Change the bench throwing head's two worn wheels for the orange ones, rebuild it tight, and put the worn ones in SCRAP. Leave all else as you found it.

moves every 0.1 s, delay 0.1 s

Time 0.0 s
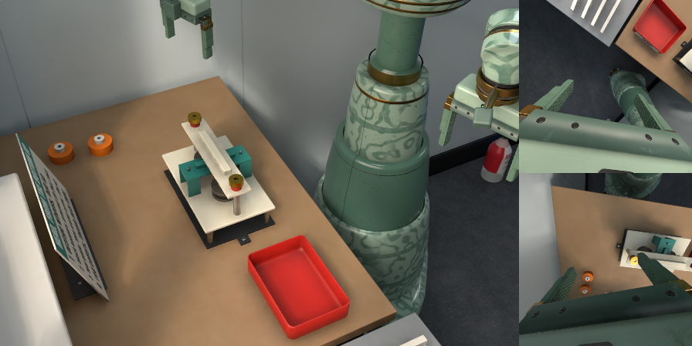C544 R463702559500600500573500432110e526656593 L589681445501600500427501568110e656617468

hold
Re497501505
Re492502513
Re490502517
L500499501
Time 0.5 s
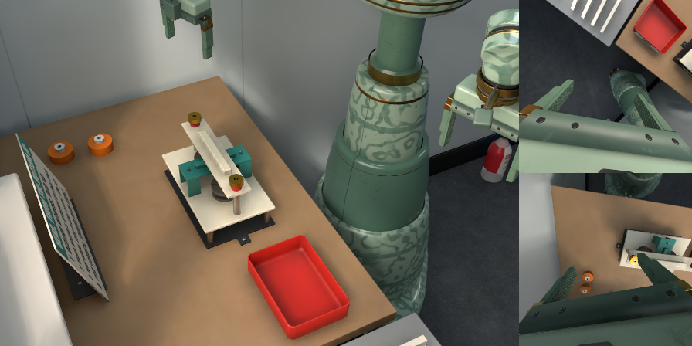C544 R463702559499600500573501432110e525656596 L589681444501600500427501568110e656617468

R500499501
hold
hold
hold
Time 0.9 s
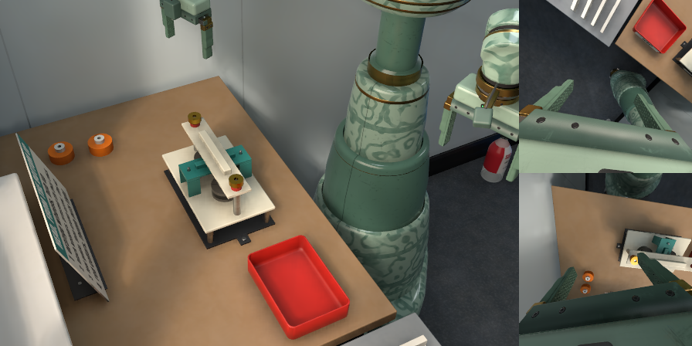C544 R463702559499600500573500432110e523657599 L589681445501600500427501568110e656617468

hold
B501504500
B505513500
B509525500
B513537499
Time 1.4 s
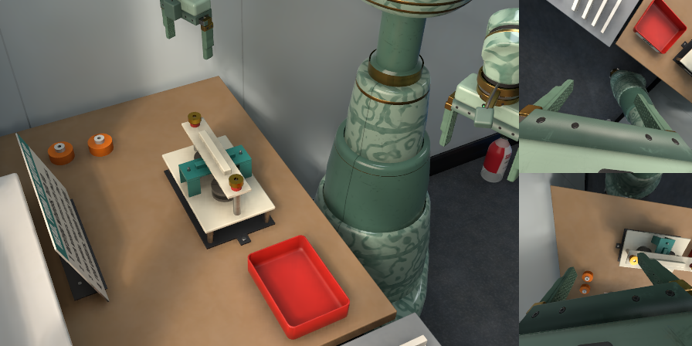C544 R463702558500600499573500432110e524657597 L590681444501600500427501568110e658617466

B516546499
B519552499
B520555499
B519553499
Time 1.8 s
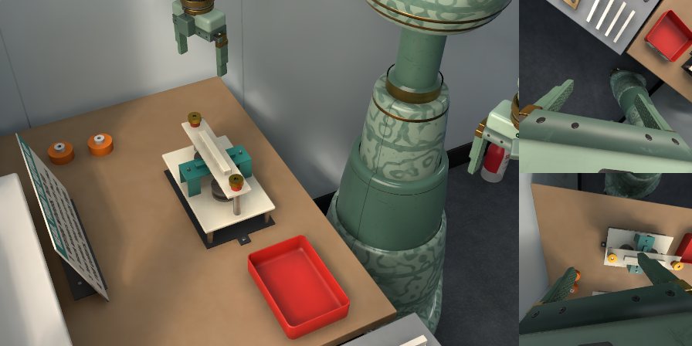C544 R473702540500600500573500432110e533657580 L599681425501600500427501568110e666617449

B517547499
B514539500
B510528500
B505516500
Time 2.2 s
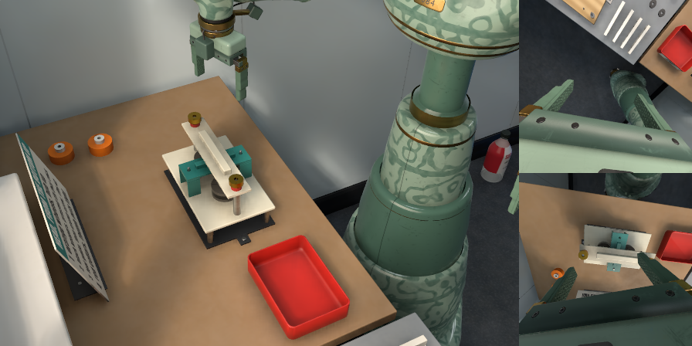C544 R482702521499600500573501432110e543657561 L609682406501600500427500569110e675617430

hold
hold
hold
hold
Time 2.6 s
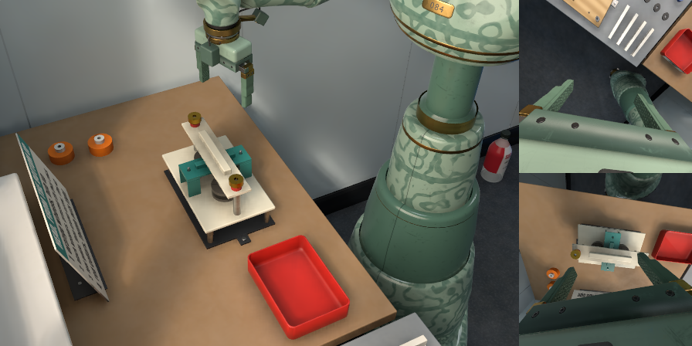C544 R484702518499600500573500432110e545657557 L610681403501600500427501569110e678617426

hold
R507494486500504500460 L493501506500519500460
R514488474500507500460 L483500516500539500460
R518483464500510500460e504496480 L476500522500552500460
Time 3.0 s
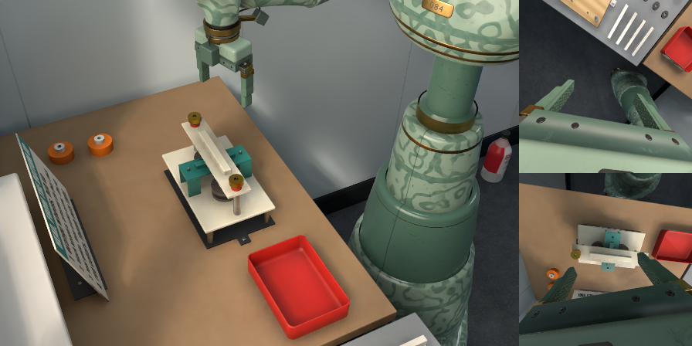C544 R485701516500600500572500430102e545656556 L609681403501600500434501575093e677618426

R520481459500511500473e499496482 L474501523500557500474
R521481457500512500500e494495483 L474502523500559500500
R522481457500512499500e493494482 L474502524500560500500
R522480457500512499500e492493480 L474501524500560500500
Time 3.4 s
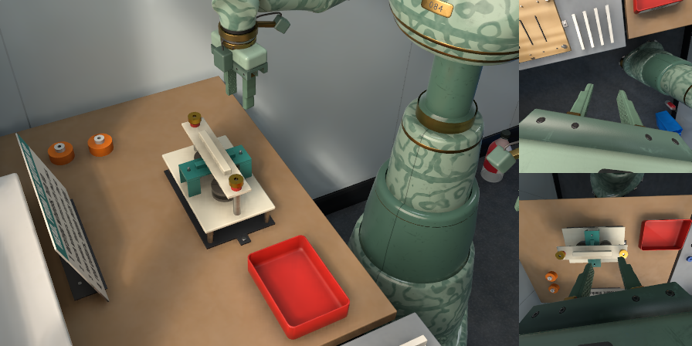C544 R494694499499600500560501420044e546655548 L599682413501600500509500600044e669623426

R521481459500511499500e492492479 L474501524500561500500
R517485467500509500500e493492483 L474501524500561500500
R512489476500507500500e496493487 L473501524500560501500
R507494487 L474502524500560501500
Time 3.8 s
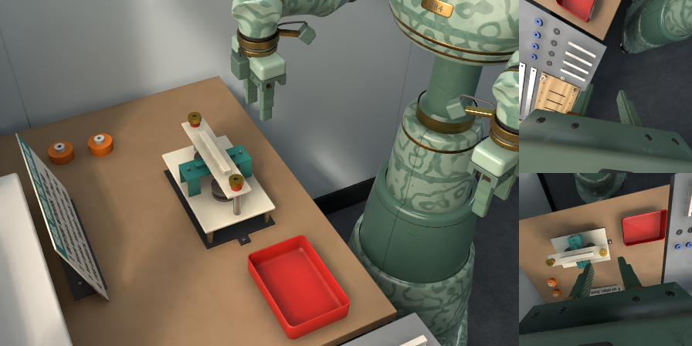C544 R502686483500600501546501411044e543651540 L587683423501600500583499556044e659629427

L474502524500560500500e474511505
L474501524500560500500e473511506
L473501524500560500500e473509507
L474501524500561501500e473508507
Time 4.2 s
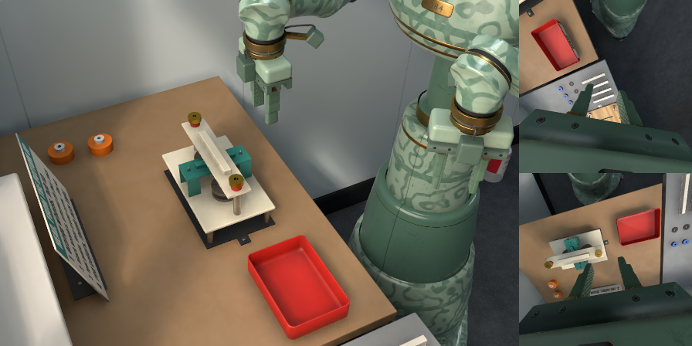C544 R504685479500600501543501410044e542650537 L576684433501600500596499472044e648634429

L474501523500561501500e473507508
L475501524500560501500e473506508
L474501524500560501500e472504509
L473501524500561501500e472504510
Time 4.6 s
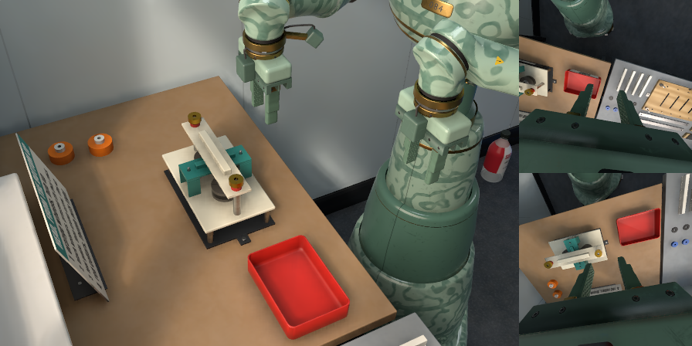C544 R504685479500600501543501410044e542650537 L565684442501600500539500408044e636637432

L474501523499559501500e473503510
L479501519499549501500e478501509
L485501514500536500500e484500507
L492500508500520500500
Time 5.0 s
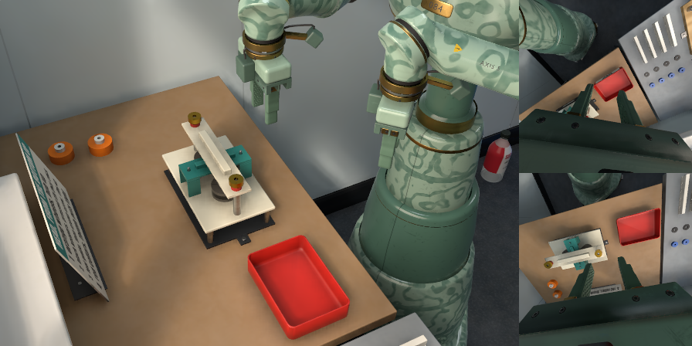C544 R504685480500600501543501410044e542650537 L554685452500600500459500409044e625638436

hold
hold
hold
hold
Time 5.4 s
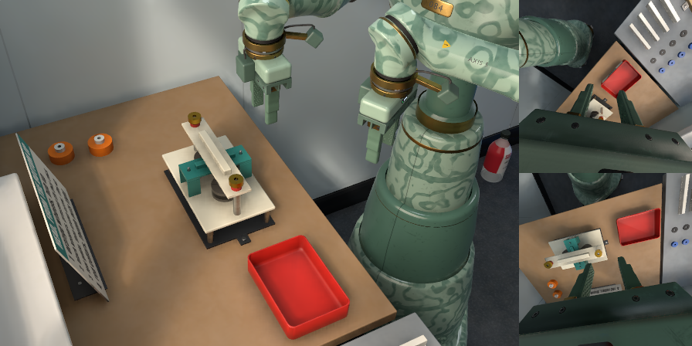C544 R504685480500600501543501410044e542650537 L552685453500600500443500418044e622638437

hold
R500499501
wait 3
Re496501503
Re489501507
Re485501509
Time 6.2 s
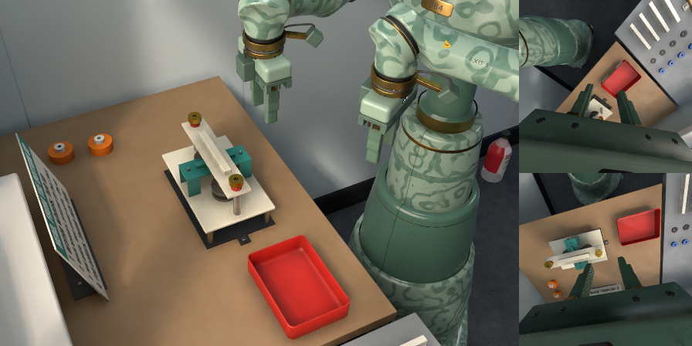C544 R504685480500600501543501410044e542650538 L552685453500600500444500417044e622638437

hold
hold
hold
B500500499
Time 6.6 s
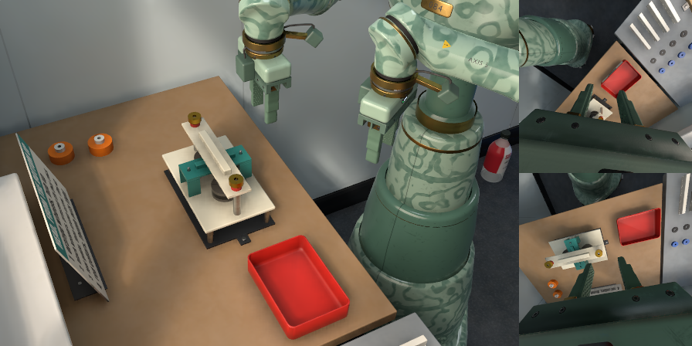C544 R504685480500600501543501410044e538651540 L552685454500600500444500417044e622638437

B503500492
B507499480
B512499465
B516499452
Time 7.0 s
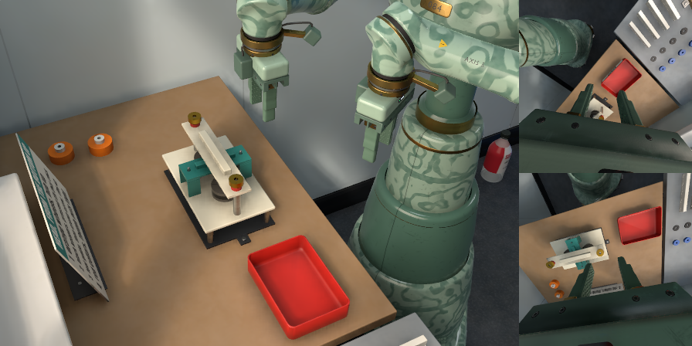C544 R502685482500600500541501409044e537651541 L550685454500600500442500419044e619638436

B520498442
B524498433
B526498428
B526497424
